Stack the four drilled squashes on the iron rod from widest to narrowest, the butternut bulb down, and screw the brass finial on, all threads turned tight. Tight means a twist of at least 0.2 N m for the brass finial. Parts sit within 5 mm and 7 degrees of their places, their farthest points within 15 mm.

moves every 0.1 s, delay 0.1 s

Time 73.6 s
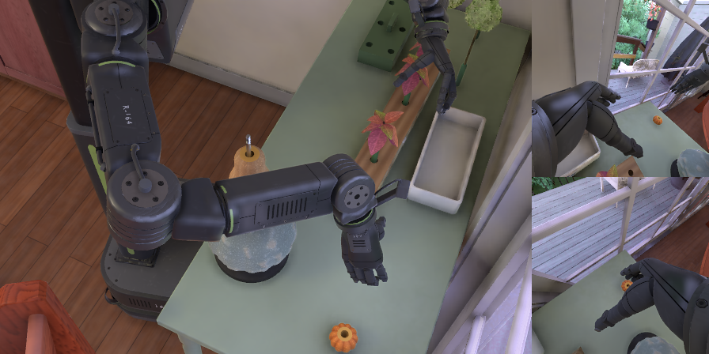C555 R552725369539581544501548412081t514489603i518589604m504590605r490590602l476589585e462664353 L579714448446559440425498566081t512511603i518412605m503410605r489410602l476412586e534683545

R497508498497498501500t499500500
R496519495494496503500
R495531491490493505500
R493543488486490507500
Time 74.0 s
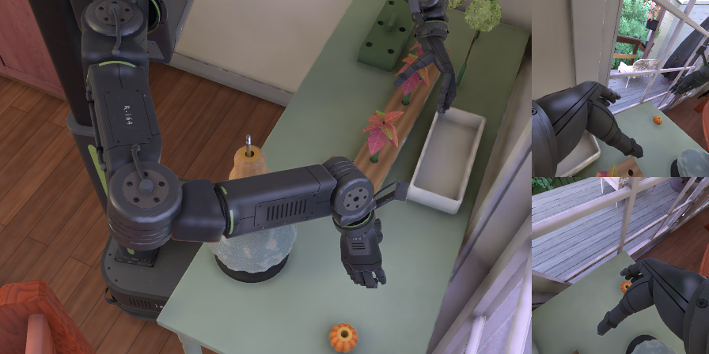C555 R551730367534584541503543410081t513489603i518589604m503590605r490590602l476588586e463666353 L579714448446559440425498566081t512511603i518412605m503410605r489410602l476412586e534683545

R492551486483488509500
R491556485482487509500
R490558485481487509500
R490559485481486509500
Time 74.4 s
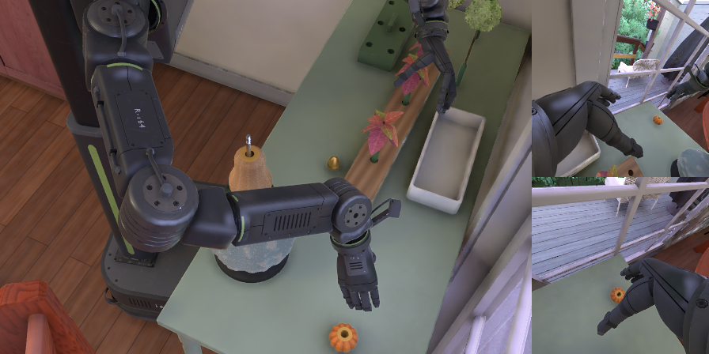C555 R548746362522593530511529405081t513489603i518589604m503590605r489590602l476588586e468671355 L579714448446559440425498566081t512511603i518412605m503410605r489410602l476412586e534683545

R490559486481486509500
R491557487481486509500
R492553488482488509500e524525519
R493544490485490507500e522521518
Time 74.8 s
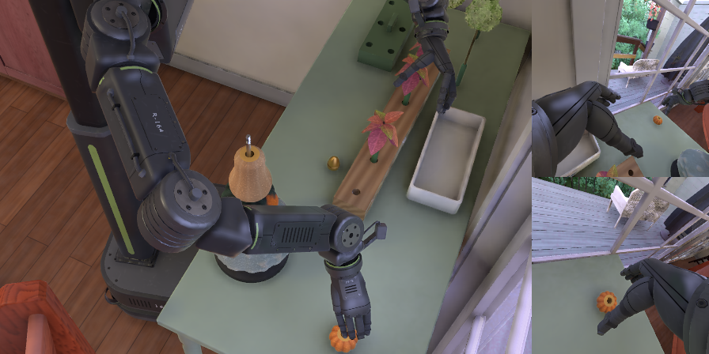C555 R545768356506599511526509404081t513489603i518589604m503590605r489590602l476588586e474679360 L579714448446559440425498566081t512511603i518412605m503410605r489410602l476412586e534683545

R494533493489492505500
R496521496492494503500
hold
R498504500
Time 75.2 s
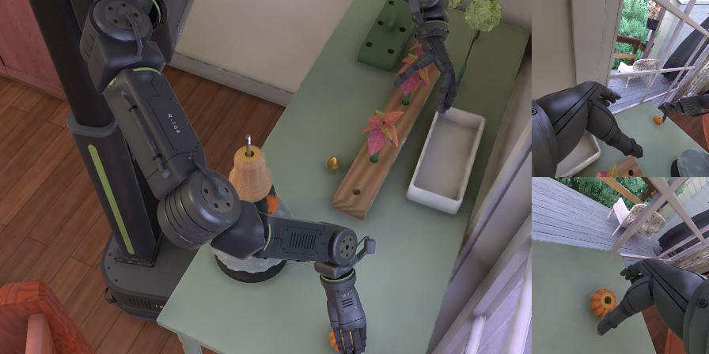C555 R543777354500600501533500405081t513489603i518589604m503590605r489590602l476588586e478683363 L579714448446559440425498566081t512511603i518412605m503410605r489410602l476412586e534683545

hold
hold
hold
hold
R500506501t499506502i500496501m500496500r500496500l500497502
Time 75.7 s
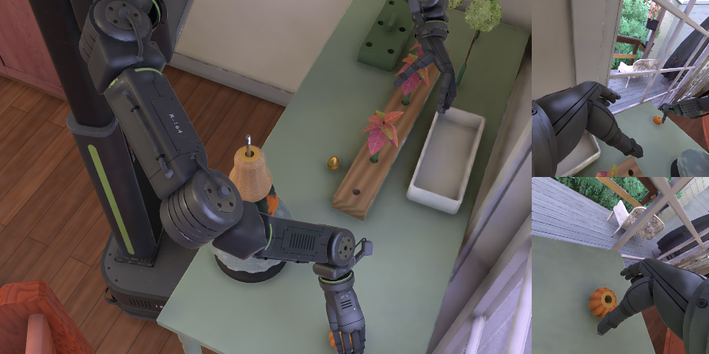C555 R543777354500600500533500406081t513489603i518589604m503590605r489590602l476588586e479684364 L579714448446559440425498566081t512511603i518412605m503410605r489410602l476412586e534683545

R500513501i500495501m500495500r500495500
R499522501t500505501i500494501m500495500r500495500l500497502
R499526500t500504500i500495500m500495500r500495500l500496502
R499525501i500496500m500495500r500495500l500496502
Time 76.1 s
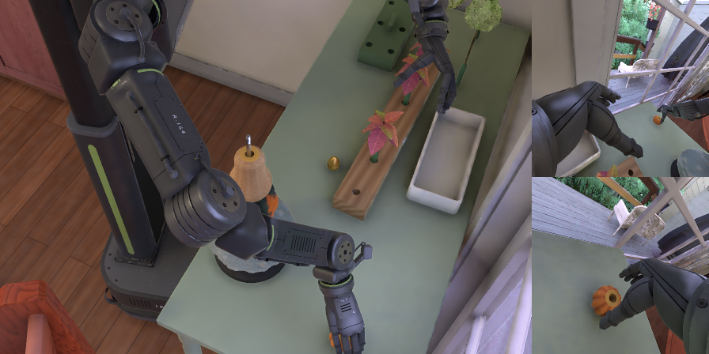C555 R543783354500600500533500406074t513496605i518582606m504584605r490584602l476584588e480687366 L579714448446559440425498566081t512511603i518412605m503410605r489410602l476412586e534683545

R499520501t500503500i500496500m500495500r500495500
R499512501t500504500i500496500m500495500r500495500l500497501
Rt500504500i500496500m500495500r500495500l500497501
Rt500504500i500496500m500495500r500495500
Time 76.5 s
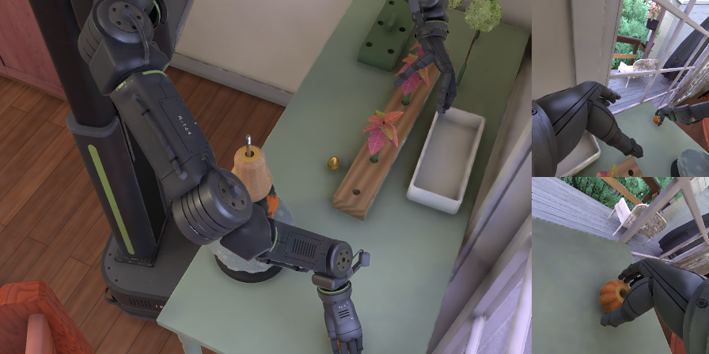C555 R543789354500600500533500406063t513501605i518576606m504578605r490578602l476579590e482691369 L579714448446559440425498566081t512511603i518412605m503410605r489410602l476412586e534683545

Rt500504500i500496500m500495500r500495500l500495502
Ri500496500m500495500r500495500l500490502
Rt500504500i500496500m500495500r500495500
Ri500496500m500495500r500495500
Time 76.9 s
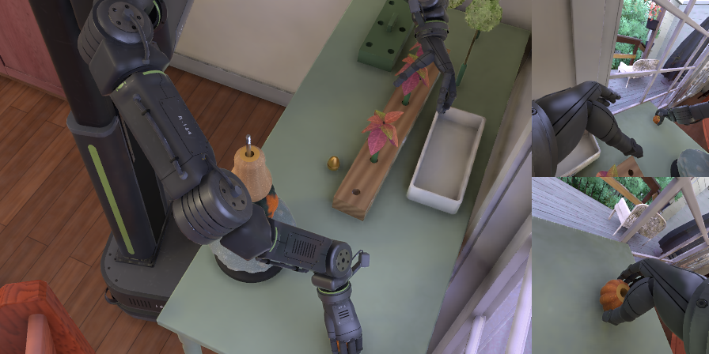C555 R543789354500600500533500406055t513505605i518572606m504572605r490571602l476570592e482691369 L579714448446559440425498566081t512511603i518412605m503410605r489410602l476412586e534683545

Rt500499500i500496500m500495500r500495500l500497500
Rt500503500i500499500m500499500l500499500
Rt500510500i500497500
Rt501517499i500495499m500499499
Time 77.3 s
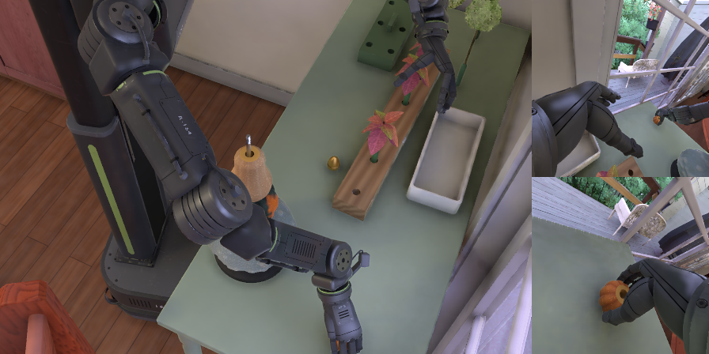C555 R543789354500600500533500406052t513506605i518570606m504571605r490567602l476568592e482691369 L579714448446559440425498566081t512511603i518412605m503410605r489410602l476412586e534683545

Ri499494499m500497499
Rt500515499i499491499m500493499r500498500l501498500
Ri499489499m500492499r500497500
hold
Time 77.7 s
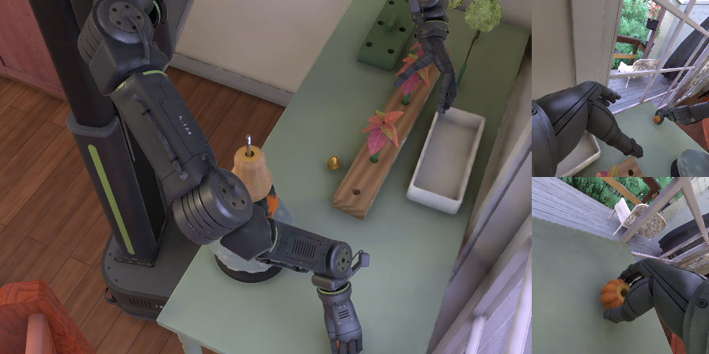C555 R543789354500600500533500406051t513507605i518570605m503570605r490565602l477566592e482691369 L579714448446559440425498566081t512511603i518412605m503410605r489410602l476412586e534683545

Rt500515498
hold
hold
hold
hold
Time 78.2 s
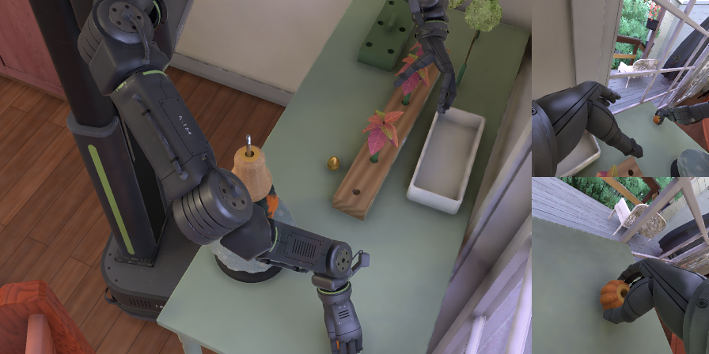C555 R543789354500600500533500406051t513507604i518570605m503570605r490564602l477566592e482691369 L579714448446559440425498566081t512511603i518412605m503410605r489410602l476412586e534683545

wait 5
R499492501i500491500
R499484502
R501472506500498500500
R503463512500495500500
R508458524500490500500
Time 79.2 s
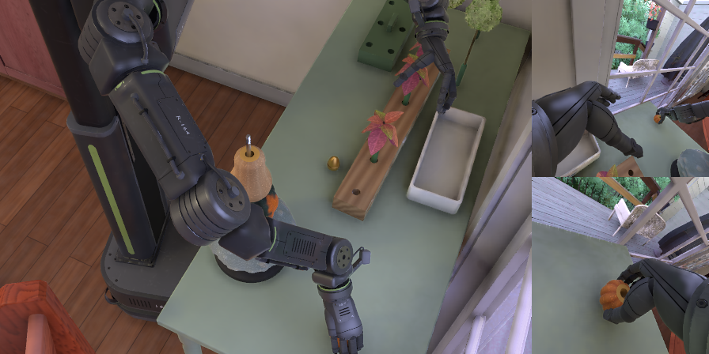C555 R543784354501600500534500406051t513507604i518570605m503570605r490564602l477566592e480687366 L579714448446559440425498566081t512511603i518412605m503410605r489410602l476412586e534683545

R512458536500486500500
R515460546500482500500
R517462552500480500500
R518463555500478500500
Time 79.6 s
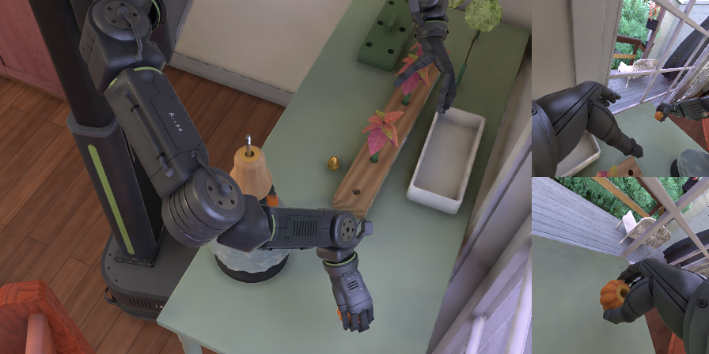C555 R548770366501600500548499412051t513507604i518570605m503570605r490564602l477566592e480680363 L579714448446559440425498566081t512511603i518412605m503410605r489410602l476412586e534683545

R518463556500478500500
R517462555500479500500
R515461554500480500500
R513459552500481500500t499516499e517482507
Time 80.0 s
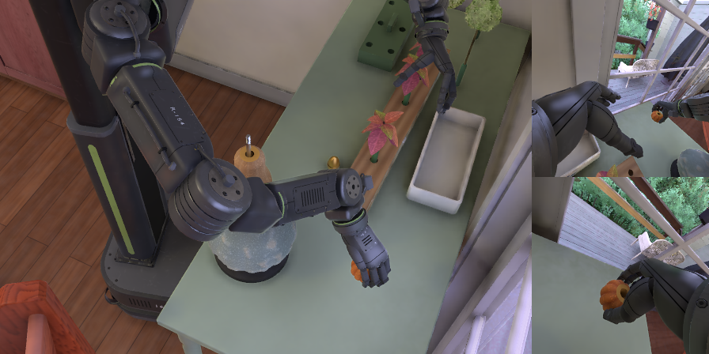C555 R555757385501600500570499429051t513507604i518570605m503570605r490564602l477566592e484676364 L579714448446559440425498566081t512511603i518412605m503410605r489410602l476412586e534683545

R512459551501482500500
R510461546501484500500
R508466539501487500500
R505474529500490500500
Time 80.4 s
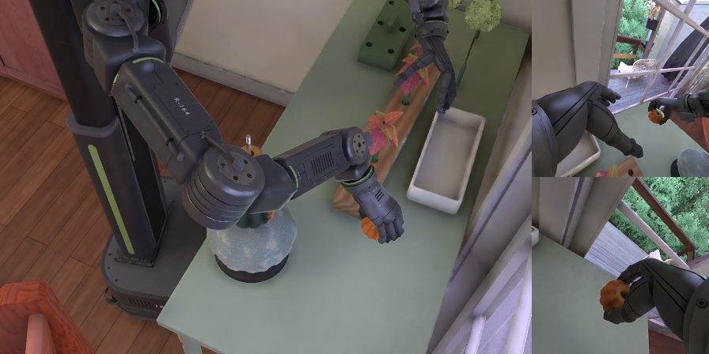C555 R559746399501600500581500441051t512506604i518570606m503570605r490565602l477566592e488670366 L579714448446559440425498566081t512511603i518412605m503410605r489410602l476412586e534683545

R503481520500493500500
R501489512
hold
hold
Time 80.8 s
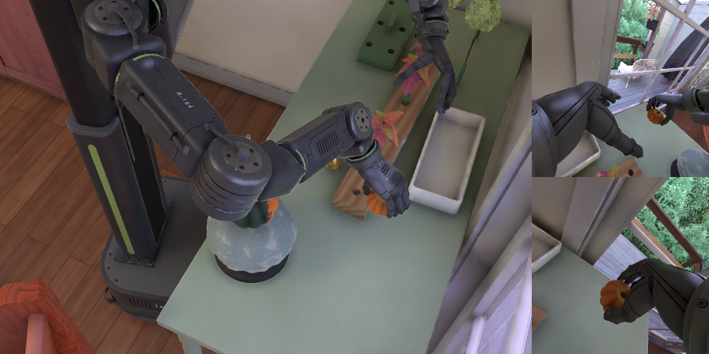C555 R561740405501600500585500448051t512506604i518570606m503570605r490565602l477566592e490668367 L579714448446559440425498566081t512511603i518412605m503410605r489410602l476412586e534683545

hold
hold
R499498500 L498498501
R499493500e502494501 L498493501e500495498
R499485500t501517499m501494499e502486502 L499486501e500487498
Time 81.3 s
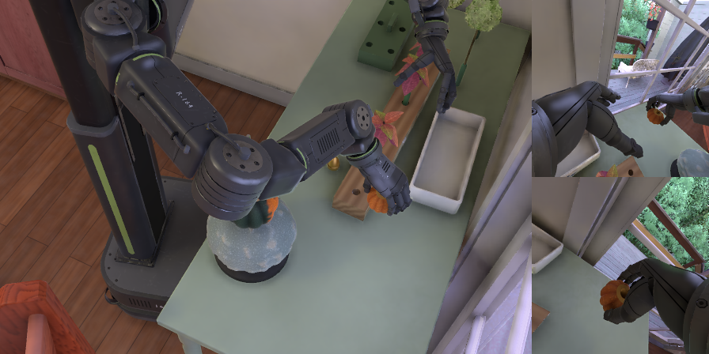C555 R561739406501600500585500448051t512506604i518570606m503570605r490565602l477566592e490668367 L579713448446559440425498566081t512511603i518412605m503410605r489410602l476412586e534683545

R499477501e502478501 L499476501e501479497
R499469501e501474501 L499469501e501473498
R499467501e501472501 L498467501e501471498
R499467501e501471501 L498468501e501471498
